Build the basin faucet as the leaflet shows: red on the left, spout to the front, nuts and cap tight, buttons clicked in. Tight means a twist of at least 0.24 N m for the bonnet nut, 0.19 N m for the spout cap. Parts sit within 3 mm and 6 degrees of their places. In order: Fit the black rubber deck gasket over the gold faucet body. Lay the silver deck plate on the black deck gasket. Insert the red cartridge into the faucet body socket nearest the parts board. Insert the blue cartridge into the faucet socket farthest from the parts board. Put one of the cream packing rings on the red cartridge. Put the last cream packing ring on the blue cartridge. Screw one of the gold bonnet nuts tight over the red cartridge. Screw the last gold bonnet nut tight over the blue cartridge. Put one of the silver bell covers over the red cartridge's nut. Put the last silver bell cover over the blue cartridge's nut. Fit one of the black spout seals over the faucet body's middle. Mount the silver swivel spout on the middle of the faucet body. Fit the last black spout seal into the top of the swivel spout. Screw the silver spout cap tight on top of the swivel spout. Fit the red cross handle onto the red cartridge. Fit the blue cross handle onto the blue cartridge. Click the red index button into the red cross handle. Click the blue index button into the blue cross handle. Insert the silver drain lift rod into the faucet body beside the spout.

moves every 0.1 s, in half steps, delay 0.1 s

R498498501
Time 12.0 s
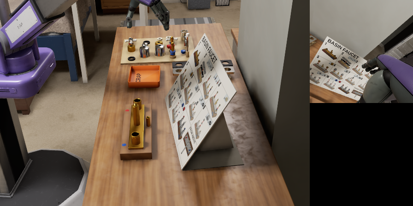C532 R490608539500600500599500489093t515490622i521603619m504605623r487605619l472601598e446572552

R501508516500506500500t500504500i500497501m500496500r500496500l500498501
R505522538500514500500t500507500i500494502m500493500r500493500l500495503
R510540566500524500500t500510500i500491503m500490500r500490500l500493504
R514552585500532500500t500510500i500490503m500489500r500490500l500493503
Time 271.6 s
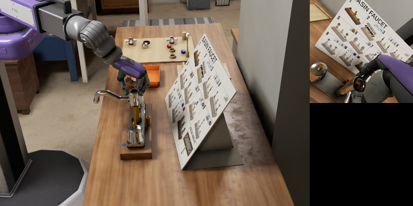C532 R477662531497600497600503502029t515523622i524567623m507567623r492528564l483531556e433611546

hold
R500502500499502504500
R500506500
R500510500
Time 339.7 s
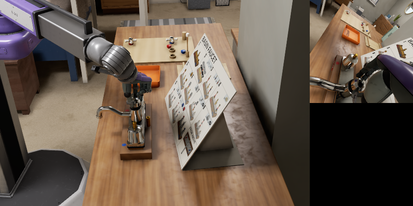C532 R476671531500600500547500588030t515524622i524567623m507570623r492531578l482532570e451619523

R499498502500604500500t503526491i498488497m499485495r500499496l501499496
R499498502499614498500t503530488i498485496m499483494r500499496l502499496
R499498502498618499500r500499496l502499496
R499498502498618499500i498485496r500499496l501500496
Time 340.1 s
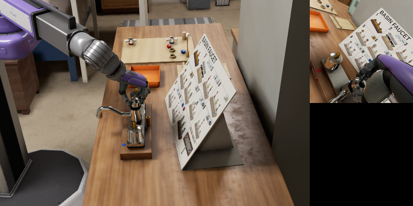C532 R476671531499600500593501536025t515527621i524566623m506567623r492530575l483531566e437619533

R499498502498618499500m500483493r500499496l501499496
R501498502498616499500r500499496l501499496
R501498502498618501500t504529488r500499496l501500496
R501498502498618501500r500499496
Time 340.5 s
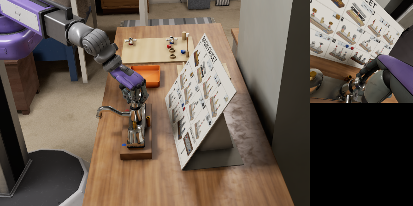C532 R476671531499600501590501456025t514527621i524566623m507567623r492529570l484530561e431619554

R501498502498618501500r500499496
R501498502496618501500r500500496l500500499
R500498500496618501500
R500498500498618501500
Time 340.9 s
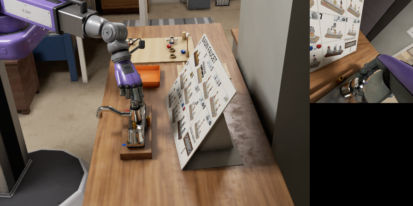C532 R477671531500600501530501405025t514527621i525566623m507567623r492528567l484530558e441619569

R498498501499618502500
R498498501499618502500t505529488r500500497l500501500
R500498500499614504500
R500498500501600504500
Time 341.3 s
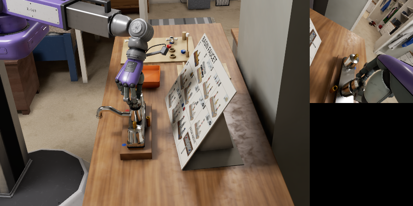C532 R476671531501600500452500413025t514527622i525566623m507567623r492528565l483531557e462619570

R500498500501580502500
R498498501501546502500
R498498501501518502500
hold
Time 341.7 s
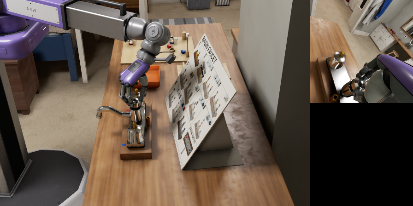C532 R476671530500600499418500443025t514527622i525566623m507567623r492528564l483531557e475620562

hold
Rt504523492i498489497m499487495
R498498501500502500500t501508498i499496499m500496499r500500499
Rt500499500i500501500m500501500r500500501l500500499
R498498501500494500500r499500500l500500499
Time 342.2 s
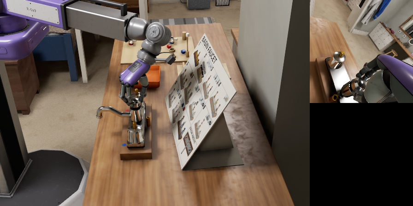C532 R476671530500600500417500444026t515527622i525567623m507567623r492528564l483531557e476620562

R500498500500470500500i500501500m500501500r500500499l500500501
R500498500500442500500t500500499r500500499l500500501
R499498502500414500500t500498500i500503500m500503500
R499498502500392500500t500493500i500507500m500507499r500500503l500500502
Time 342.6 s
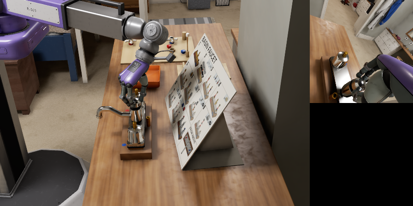C532 R477671530500600500429500430029t515525622i525568623m507570623r492528565l483531556e472620565

R497498503500382500500i499506500l500500508
R496498501499380498500t500497500m500503499r499502508l500500510
R496498501499382498500r499501506l500500505
R496498501499380498500m500499500r499501505l500500505
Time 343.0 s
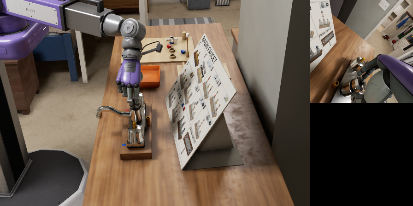C532 R477671531499600501499501400042t515519622i524575623m507576622r492529570l482531563e452619571

R496498501501382498500r500501503l500500504
R496498499501384496500r500501503l500500504
R498498499501384496500r500501502l500501502
R498498499501382496500r500501502l500501502
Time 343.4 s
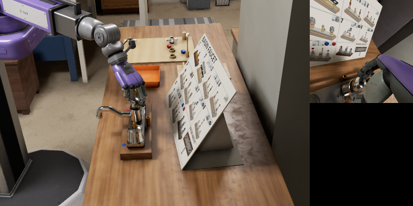C532 R476671531498600500572502431041t515519622i524575623m507575622r492530576l482531568e435619563

R499496498501380498500l500501502
R499496498503380497500l500501502
R499498498504380499500
R498498499504380499500
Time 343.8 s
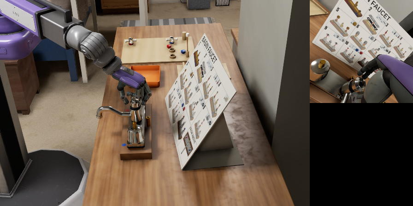C532 R476671531499600499600501506041t515519622i524575623m507575622r492531578l482532570e432619545

R498498499502380499500
R498498499502382501500
R499498498502396501500
R500498500504416501500
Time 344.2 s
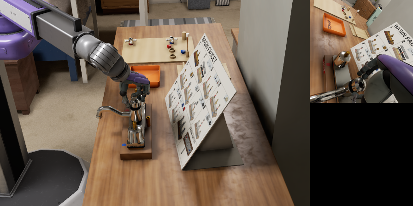C532 R476671531500600498563501578041t515519622i524575623m507575622r492531578l482532570e444619527

R500496500502450501500
R498496501502480501500
hold
hold
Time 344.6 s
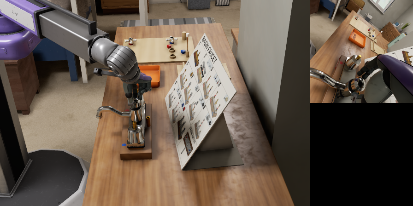C532 R476671531501600500528500596041t515519622i524575623m507575622r492531578l482532570e454619521

R500498500501500502500
Rt500503500i500498500m500498500
Rt500505500i500496500m500496500
R499498502500502500500
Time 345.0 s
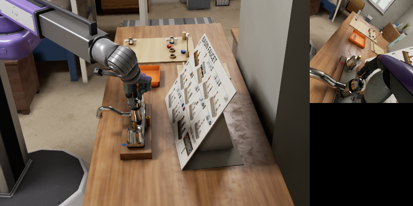C532 R476671531500600500528500596040t515520622i524574623m507575622r492531578l482532570e455620521

R498498501500500500500t500504500i500497500m500496500
Rt500503500i500497500m500496500
Rt500503500i500497500m500496500
Rt500501500i500497500m500501500
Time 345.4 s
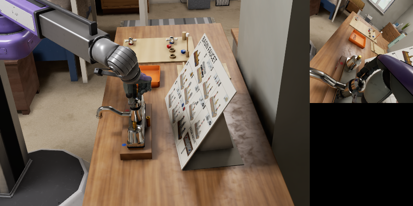C532 R476671531500600500528500596030t515525622i524570623m507570623r492531578l482532570e455620521

Rt500499500i500497500
R499500502500512500500t501504499i500499500m500497499
R499500502500536500500t502518495i499493499m499490498r500499497l501500498
R499498502500566500500t502522493i499491498m499489497r500499496l502499496
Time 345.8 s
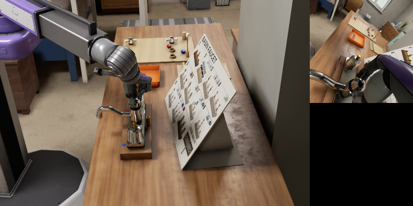C532 R476671531500600500533500594029t515525622i524568623m507569622r492531578l482532570e454620521

R499498502498592499500t503523492i498490497m499489496r500499496
R499498502498610499500t504525490i498488497m500488495r500499496l502499496
R499498502499616498500t504528488i498486496m500486494r500499496l501499496
R499498502499618498500t504531486i498485496m500485494r500499496l501499496
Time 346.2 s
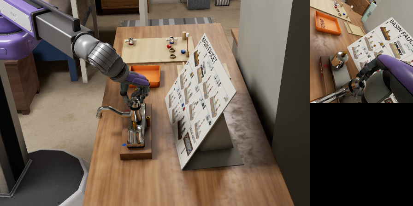C532 R476671531499600500583501555025t514527621i524567623m506567622r492530574l483531565e441620529

R499498502498618499500t505532485i498484495m499484493r500499496l501499496
R501496504498616499500r500499496l501500497
R501498502498616499500m499483493r500499496l501500497
R501496502498608499500r500499496
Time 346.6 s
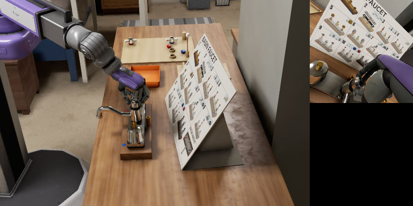C532 R476671531499600501598501478024t514528621i524567622m505567622r492529569l484530560e431619548

R501496502498590499500
R502496501498570499500t504531486i497483495r500500497l500501499
R502496501498552501500
R500496500498540501500
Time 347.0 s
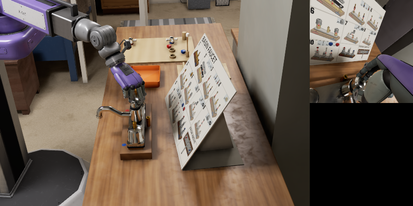C532 R476671531500600500569500427024t514528621i524567622m505567622r492528566l484530558e434619563

R500496500498534501500r500500497
R500496500498532501500
R500496500500532500500
R500496500500534500500
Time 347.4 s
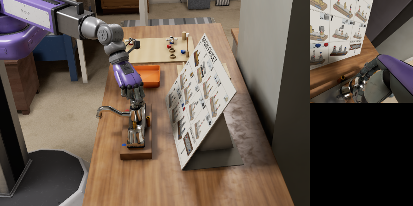C532 R476671531500600500550500413024t514528621i524567622m505567622r492528565l483531557e439620568

R500496500500534500500
R500496500498532501500
R500496500498532501500
R500496500500532500500
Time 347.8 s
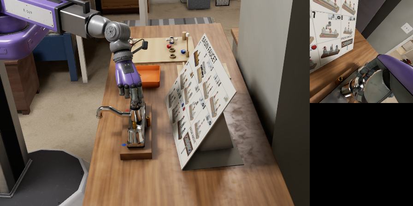C532 R477671531500600500529500404024t514528621i524567622m505567622r492528565l483531557e443620570

R500496500500534500500
R500496500500534500500
R499496498501532502500
R498496499501526502500
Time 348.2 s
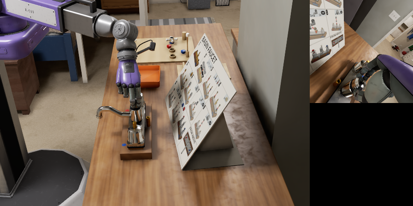C532 R477671531500600500506500400024t512528621i524567622m505568622r492528565l483531557e449620572

hold
R498496501500506500500
hold
hold
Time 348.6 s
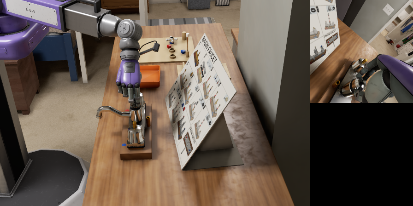C532 R477671531500600500497500400024t511528621i524566622m505568622r492528565l483531557e452620572

Rt509531486m500482492r499501498
hold
R496496499
R496494499
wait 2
R498494499500514500500t509532485
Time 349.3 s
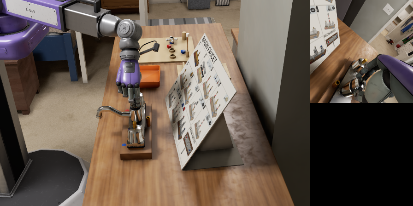C532 R477671531500600500497500400024t512528621i524566622m506568622r492529564l483531557e452620572

R498494499500526500500
R498494499498534501500
R498494499498532501500
R496494499500522500500
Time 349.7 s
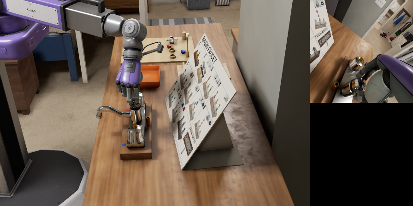C532 R477671531500600500480500402024t512528621i524566622m506568622r492529564l483531557e456620571

Rt511532485
hold
hold
R496494499500514500500
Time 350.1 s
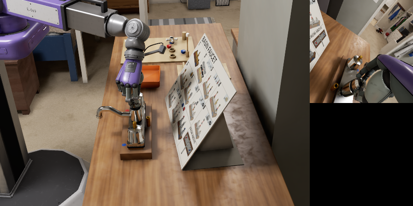C532 R477671531500600500475500403024t512528621i524566622m506568622r492529564l483531557e458620571

R496494499500528500500
R496494499500534500500t512533485
R496494501501532502500
R496494501501522502500
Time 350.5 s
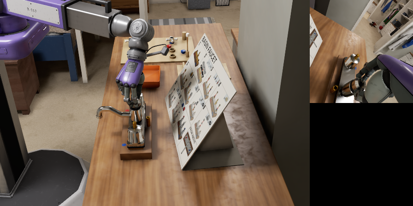C532 R477671531500600500459500409024t511528621i524566622m506568622r492529564l483531557e462620570

hold
Rt514533485
R496494501498504501500
hold
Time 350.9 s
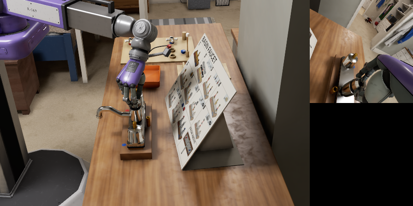C532 R477671531500600500454500411024t511528621i525566622m506568622r492529564l483531557e464620569

hold
Rt515533484m499481491
Rt508518494i498492498m500490496r500500499l500500501
R496496501500504500500t499500500i500499500m500501500r500499500l499500500
Rt500499500i500501500r499500500l501500500
R496496501502502499500r500501500l501500500
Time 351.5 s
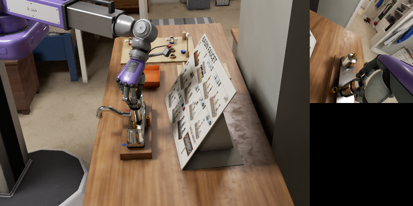C532 R477671530500600499453499412027t510526622i525567622m507569623r492528565l482531557e465620569

R498488501t501500500i499501500m500501500r500501500
R498472501500500500500
R498460501t501496499i500504500m500505500l500500501
R498462501t502493500i500508500m500506500r500500505l500500502
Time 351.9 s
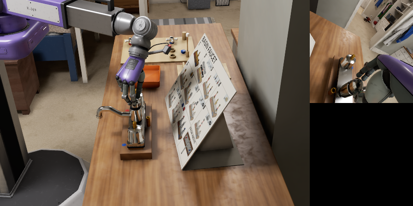C532 R477668531500600500452500412030t511525622i524568622m506571623r492529565l483531557e465618569

R498474501t503494500m500504500r500499506l500500508
Ri499504500r499502509l500500508
Rt502500500r499502508l499501510
R500498500i499499500
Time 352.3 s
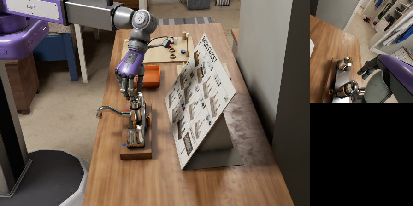C532 R476663531500600500452500412042t514519621i524576622m506575623r492530573l483531564e465613569

Rl500502505
Rr500501501l500501502
Rl500501502
R498500501
hold
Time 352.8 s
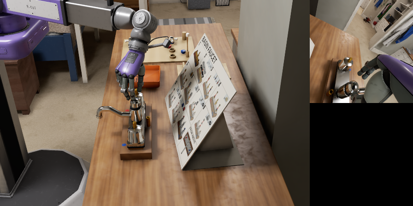C532 R477663531500600500452500412041t514519621i523575622m506575623r491531578l482532570e465613569

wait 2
Rt500499501i500502501
Rt501493502i499509501m499491497
Rt500483502i496519499m498482491
Rt500476500i495523496m499468476
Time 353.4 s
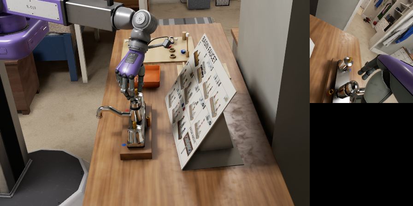C532 R477664531500600500452500412046t515515623i523581624m506570621r491532578l482532570e465613569

Rt500481499i494518495m501471470
Rt500487498m501482476
hold
Rm500498495
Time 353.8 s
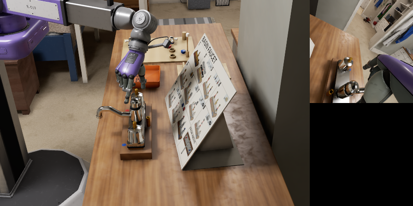C532 R477664531500600500452500412063t515492622i516603619m506538590r491532578l482532570e465613569

hold
R498488509500498500500t500504500i499497501
R500468523500494500500t500508500i499494502
R500464550500488500500t500510500i499491502
R498476582500482500500t500510500i500490502
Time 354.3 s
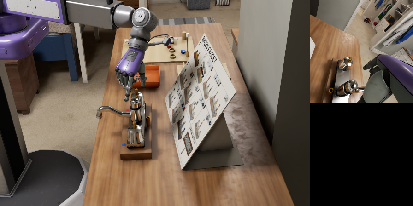C532 R477661533500600500454500411059t515495622i515600620m506537587r491532578l482532570e464611571

R499494606500476500500t500511500i500491502
R501506614500474500500t500511500
R502512616502474499500t500510500i500494501
R501514614502474499500t500507500i500493501
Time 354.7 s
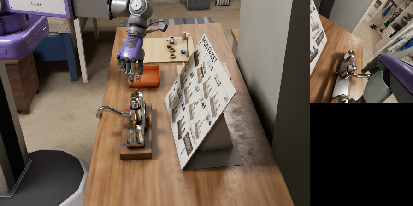C532 R477659552500600499468499405040t515508622i515589622m506537587r491532578l482532570e459609589

R499514615502474499500t500505500i500490501
R500514616502474499500t500504500i500489500
R501514614502474499500t500504500i499491500
R501514614502474501500t500505500
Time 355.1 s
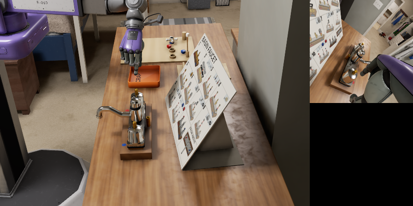C532 R477662575500600499485499401026t515516622i515578623m506536587r491532578l482532570e453612609

R501514614502474501500t500505500i500499500
R501514614502476499500t500499500i500499500
R501514614502476499500t501500500
R501514614502474499500t500501500i500498500
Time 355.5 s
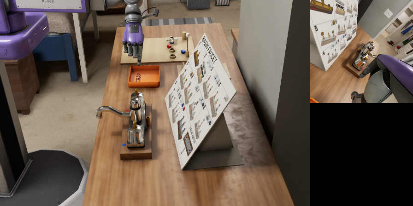C532 R478665598500600499503499400019t515521622i515573623m506537587r491532578l482532570e448614628

R501514612502474499500t500503500i500499500
R501514614502474499500
R499514615502474501500
R497514615502474501500
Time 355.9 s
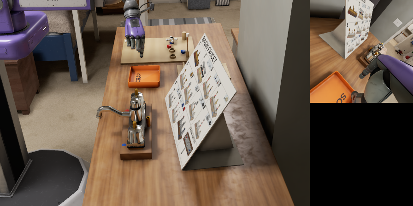C532 R478668621500600499521499402018t515522622i515572623m506537587r491532578l482532570e444617646

R495514614502474499500
R494514612502474499500
R492514612502474499500
R490514613504474501500
